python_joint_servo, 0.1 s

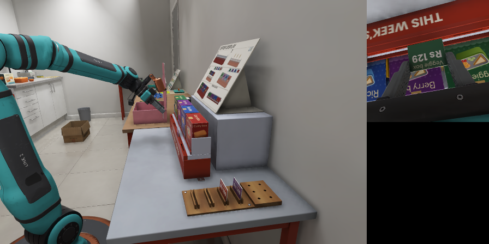R joints -69 -13 119 -45 55 77, 377 449 161, 69 15 -71, -22 98 0, 59. Camera 563 -544 399, -8 95 -29, 100 7 -2
arm.servo_j([-1.197, -0.234, 2.084, -0.792, 0.964, 1.336])
arm.gripper.move(0.059)

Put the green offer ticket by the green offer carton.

arm.servo_j([-1.221, -0.118, 1.993, -0.817, 0.956, 1.388])
arm.gripper.move(0.053)
